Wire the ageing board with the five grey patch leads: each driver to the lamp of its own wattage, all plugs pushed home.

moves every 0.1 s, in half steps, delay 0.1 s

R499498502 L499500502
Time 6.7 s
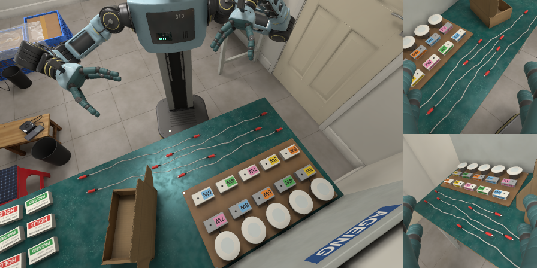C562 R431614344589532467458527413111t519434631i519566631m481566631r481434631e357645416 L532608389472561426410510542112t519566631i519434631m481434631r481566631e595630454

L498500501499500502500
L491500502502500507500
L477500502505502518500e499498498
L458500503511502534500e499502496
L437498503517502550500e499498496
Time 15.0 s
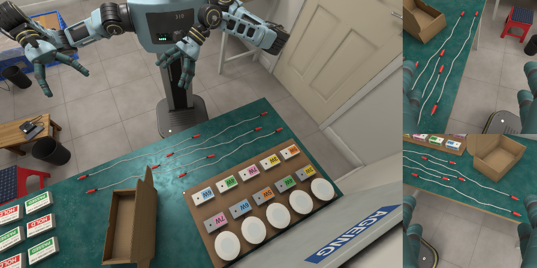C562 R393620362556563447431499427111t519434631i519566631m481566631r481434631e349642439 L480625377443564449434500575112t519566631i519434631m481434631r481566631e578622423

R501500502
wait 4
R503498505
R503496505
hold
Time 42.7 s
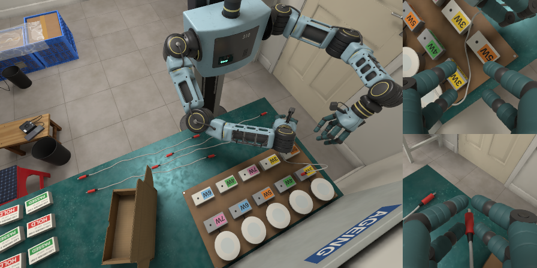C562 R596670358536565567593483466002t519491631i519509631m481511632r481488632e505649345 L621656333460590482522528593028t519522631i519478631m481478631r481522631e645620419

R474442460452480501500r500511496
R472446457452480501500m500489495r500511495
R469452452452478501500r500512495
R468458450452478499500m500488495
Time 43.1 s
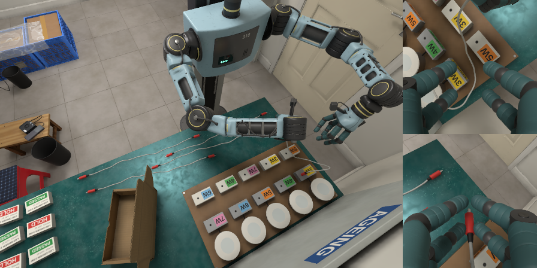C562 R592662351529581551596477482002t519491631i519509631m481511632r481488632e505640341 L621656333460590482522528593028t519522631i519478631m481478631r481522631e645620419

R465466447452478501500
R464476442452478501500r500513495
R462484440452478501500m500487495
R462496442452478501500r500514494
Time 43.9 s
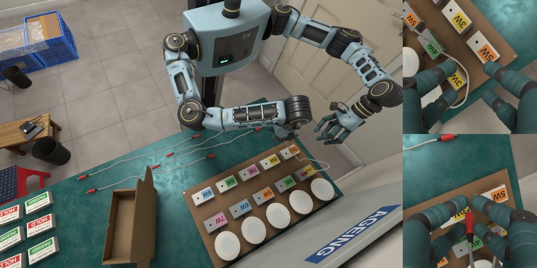C562 R581659333520597512596478516002t519491631i519509631m481511632r481489632e497630336 L621656333460590482522528593028t519522631i519478631m481478631r481522631e645620419

R471550461450480501500m500485493r500516493
R476556466452480501500
R482562474452478501500
R484564481454478500500m500484493r500517493
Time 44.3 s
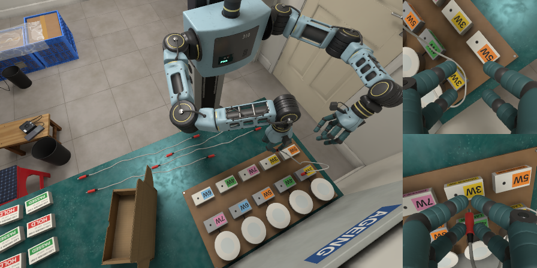C562 R577667325520597488594485532002t519491631i519509631m481511632r481489632e491632336 L621656333460590482522528593028t519522631i519478631m481478631r481522631e645620419

R488560491461482500500r500517492
R493546496469486500500
R496530501479490501500m500483492r500518492
hold
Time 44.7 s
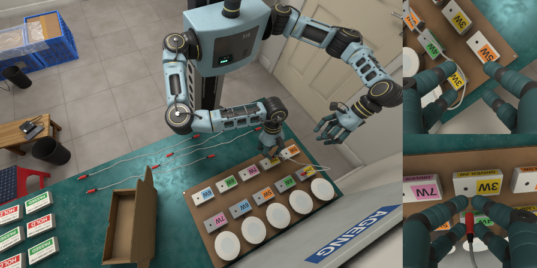C562 R575677323521593469590494543002t519491631i519509631m481511632r481489632e488635336 L621656333460590482522528593028t519522631i519478631m481478631r481522631e645620419

hold
R498500501m500482492r500518491
Rr500519491
Rm500482491
R498502501m500481491
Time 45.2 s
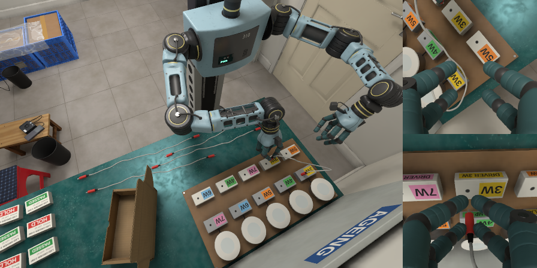C562 R575678323521592467589496545002t519491631i519509631m481511632r481489632e487635336 L621656333460590482522528593028t519522631i519478631m481478631r481522631e645620419

R498520501496500499500r500520490
R496540501494500498500
R496548501
R496548501m500480490
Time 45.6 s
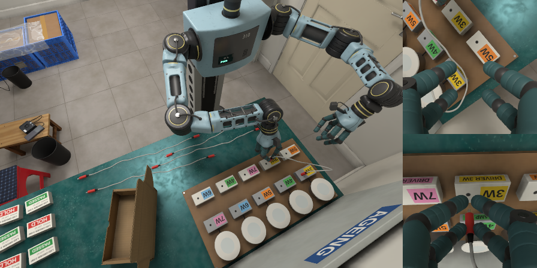C562 R575684323522591465589496545002t519491631i519509631m481511632r481489632e487637336 L621656333460590482522528593028t519522631i519478631m481478631r481522631e645620419

R498538501r500521490
R498530501
R499524502m500479490r500521489
R498520501
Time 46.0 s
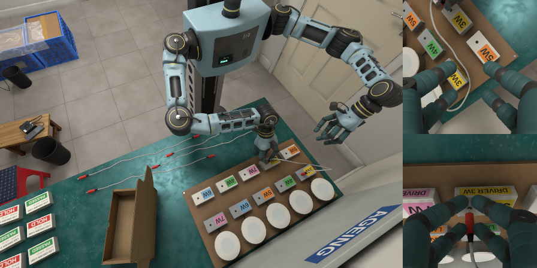C562 R575688323522591464589496545002t519491631i519509631m481511632r481489632e487640337 L621656333460590482522528593028t519522631i519478631m481478631r481522631e645620419

R498514501m500479489r500522489
Rm500478489
Rr500522489
hold
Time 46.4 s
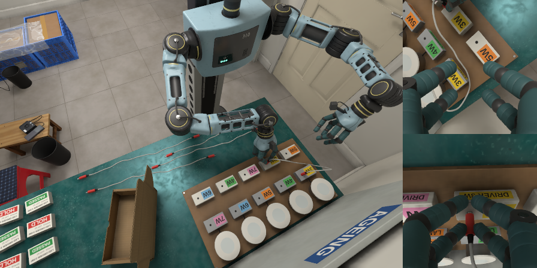C562 R575689323522591464589496545002t519491631i519509631m481511632r481489631e486640337 L621656333460590482522528593028t519522631i519478631m481478631r481522631e645620418

hold
R498504499500494500500t500502499i500497499m500490496r500509496
R496504499500490500500t500503499i500495498m500489496r500510496
R498500499500496500500t500500499i500498499m500493497r500506497
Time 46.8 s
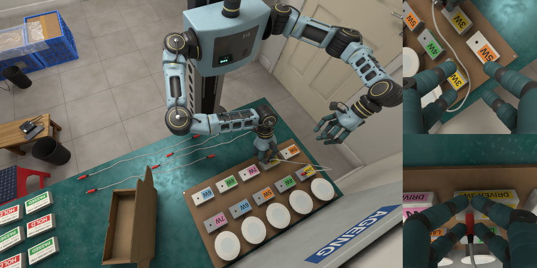C562 R575689323523590464588496547000t519492630i519507631m481511632r481489631e486640337 L621656333460590482522528593028t519522631i519478631m481478631r481522631e644620418

R498494501501504502500t500495500i500504500m500500499r500500499
R502478501506508508500t500492501i500508501m500504500r500496500
R502462499509506513500i500508501r500496500
R502464499509504513500m500503500r500496500
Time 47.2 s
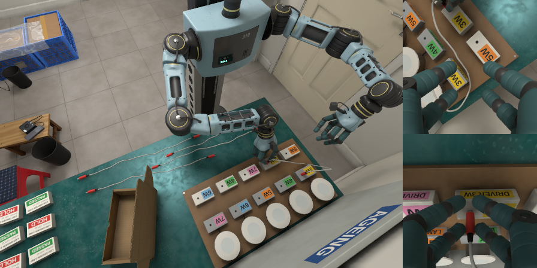C562 R575687322520592466589498545011t519486631i519513631m481514632r481486631e488639337 L621656333460590482522528593028t519522631i519478631m481478631r481522631e645620419

R500476500r500498500
hold
hold
Rr500501500
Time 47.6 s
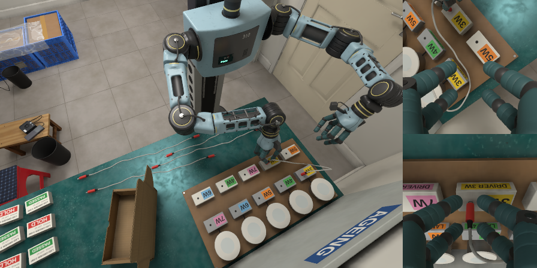C562 R575684322516593468589500545014t519485631i519515631m481516632r481484631e490637337 L621656333460590482522528593028t519522631i519478631m481478631r481522631e645620419

hold
R499502502t500506500i500494500m500494500r500506500
R499506502
R498508499t500506500i500494500m500494500r500506500
Rt500506500i500494500m500494500r500506500
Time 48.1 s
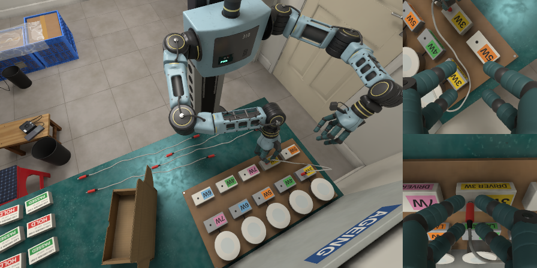C562 R575685322516593468589500545005t519490631i519511631m481512632r481489631e490638337 L621656333460590482522528593028t519522631i519478631m481478631r481522631e645620419

Rt500506500i500494500m500494500r500506500
Rt500502499i500497499m500496498r500504499
Rt500506497i500491496m500489495r500510495
Rt500509496i500486494m500484493r500516493
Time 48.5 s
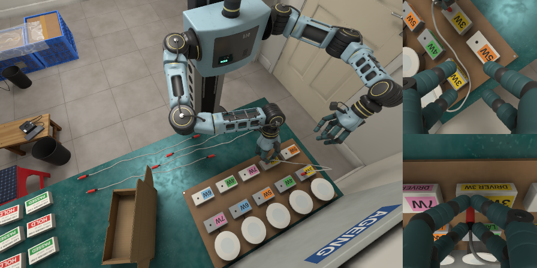C562 R575685322516593468589500545000t519495631i519506631m481509632r481492632e490638337 L621656333460590482522528593028t519522631i519478631m481478631r481522631e645620419

Rt500510495i500485493m500483492r500516492
Rt500509496r500516493
R498502501i500486493
R498506501
R499510502
R499516502
R499520502e502502501
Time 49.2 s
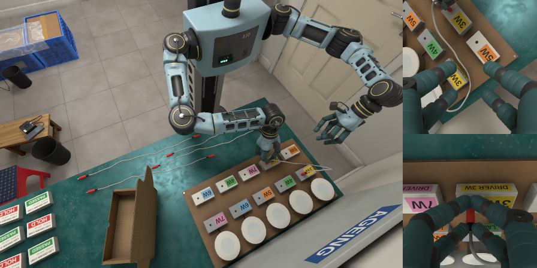C562 R575686322516593468589500545000t519495631i519506631m481509632r481492632e490638337 L621656333460590482522528593028t519522631i519478631m481478631r481522631e645620419

R498526501
R498528501
R498524501
R498524501
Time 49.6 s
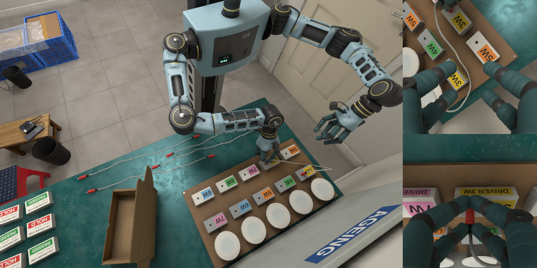C562 R575688323517593467590500545000t519495631i519506631m481509631r481491632e490638337 L621656334460590482522528593028t519522631i519478631m481478631r481522631e644620418

hold
R498518499m500484493r500516493
R498508499t500503498i500493496m500491496r500509496
R498496499t500491500i500506499m500504499r500496499
R498492499t500484501i500515500m500512500r500488500
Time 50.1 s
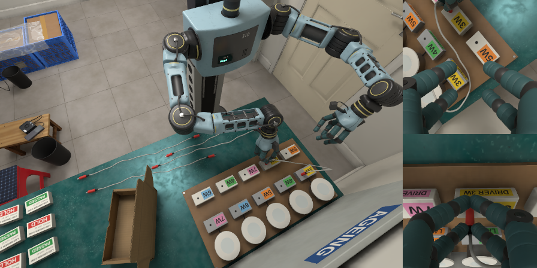C562 R575688323517593467590500545000t519494631i519506631m481509631r481491631e490638337 L621656333460590482522528593028t519522631i519478631m481478631r481522631e644620418

R498490501t500485500i500515500m500514500r500486500
Rt500491500m500512500
R499492504m500505500r500495500
hold
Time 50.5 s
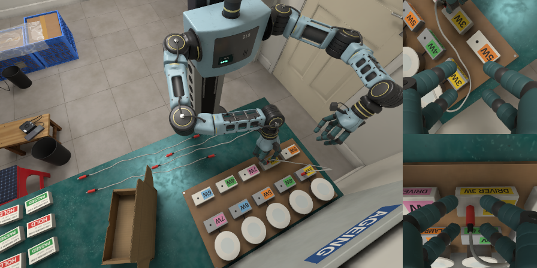C562 R575687322516593468589500545025t519479631i519520631m481522631r481478631e490638337 L621656333460590482522528593028t519522631i519478631m481478631r481522631e645620419

hold
hold
hold
R496486501505502497500 L483498502501498504500
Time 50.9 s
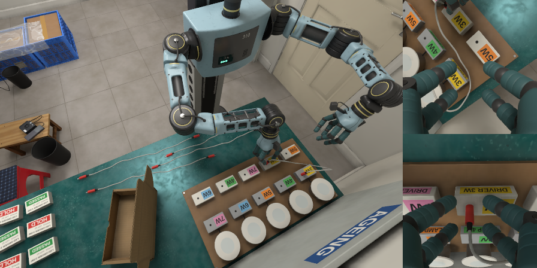C562 R576687322516593468589500545027t519478631i519522631m481523631r481478631e490637337 L621656333460590482522528593028t519522631i519478631m481478631r481522631e645620419

R493470502509506496500 L466496501502494509500
R480444505517514492500 L437490497502488517500
R464422509524522488500 L408482496503484526500
R444412516531528486500 L388472494504480532500
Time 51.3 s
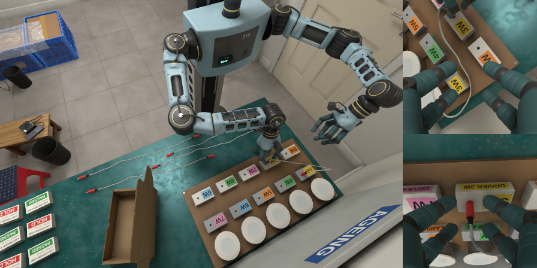C562 R574681323517595473591495541027t519478631i519522631m481522631r481478631e487636336 L616655333456588481517528594028t519522631i519478631m481478631r481522631e644621418

R426410521536532483500 L375462493507478535500e491508487
R410418525538532483500 L374454492506478537500e491502487
R401426529538534483500 L375448495506476539500e490502483
R394436531538532483500 L375442495506476539500
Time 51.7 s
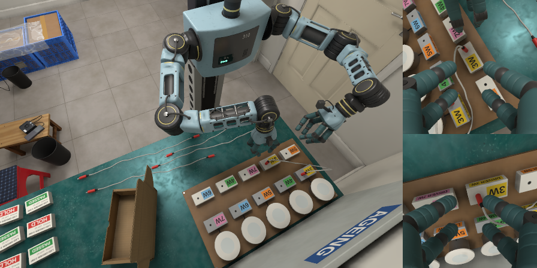C562 R561666327524596489596478520027t519478631i519522631m481522631r481478631e474634335 L594648331441578478498526597028t519522631i519478631m481478631r481522631e643622417

R391444535538534483500 L379440496506476539500
R387450533538532483500 L379436494506476539500
R385454535540532484500 L379436496505478541500
R384458537540532484500 L381434495505478541500
